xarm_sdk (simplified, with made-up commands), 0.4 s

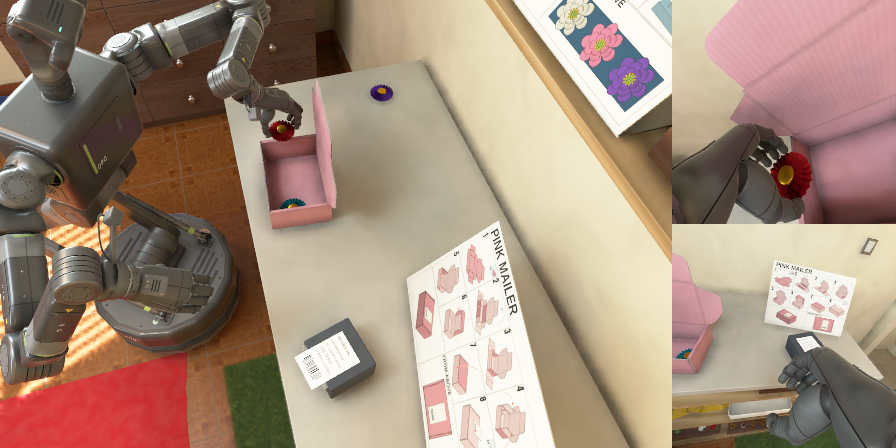R 472 -273 1023, -4 42 -91, 99 11 1, 41, tips 15 19 124, 21 75 125, 4 75 125, -13 75 122, -27 77 109. L 457 224 935, 0 0 -100, -71 -71 0, 61, tips 14 -9 124, 21 -85 126, 4 -85 125, -12 -79 122, -28 -82 109. Base. Camera 859 -567 1878, -16 50 -85, 95 31 1
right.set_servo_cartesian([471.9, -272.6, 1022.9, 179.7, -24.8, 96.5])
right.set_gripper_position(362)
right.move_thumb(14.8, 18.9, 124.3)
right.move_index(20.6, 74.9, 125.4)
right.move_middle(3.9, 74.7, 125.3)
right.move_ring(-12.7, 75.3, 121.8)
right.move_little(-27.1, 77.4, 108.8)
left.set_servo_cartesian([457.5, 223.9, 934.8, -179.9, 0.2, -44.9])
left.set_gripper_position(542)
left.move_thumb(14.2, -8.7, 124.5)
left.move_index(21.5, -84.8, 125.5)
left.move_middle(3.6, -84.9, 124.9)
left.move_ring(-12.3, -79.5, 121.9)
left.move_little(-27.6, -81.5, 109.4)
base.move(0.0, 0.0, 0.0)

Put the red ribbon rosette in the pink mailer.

right.set_servo_cartesian([471.1, -273.4, 1023.5, 179.7, -24.9, 96.5])
right.set_gripper_position(364)
right.move_thumb(14.7, 19.0, 124.3)
right.move_index(20.6, 75.0, 125.4)
right.move_middle(3.9, 74.4, 125.5)
right.move_ring(-12.6, 75.0, 121.7)
left.set_servo_cartesian([507.2, 142.5, 912.2, -180.1, 0.1, -43.5])
left.set_gripper_position(408)
left.move_thumb(15.2, -13.7, 124.5)
left.move_index(21.5, -82.2, 125.5)
left.move_middle(3.6, -82.1, 124.9)
left.move_ring(-12.4, -80.1, 121.9)
left.move_little(-27.7, -82.2, 109.5)
base.move(0.0, -0.2, 0.0)
